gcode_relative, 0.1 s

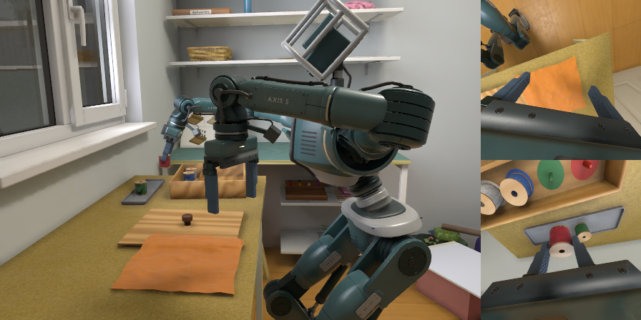R 546 -390 133, 38 -7 -92, 17 99 0, 42. L 373 352 181, 0 0 -100, 70 71 0, 110. Base. Camera 452 1088 410, -12 -97 -20, -99 13 -2

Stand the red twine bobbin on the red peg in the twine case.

T1 G91 G1 X-15.4 Y17.9 Z0.0 A-0.1 B0.1 C0.5 S31.9
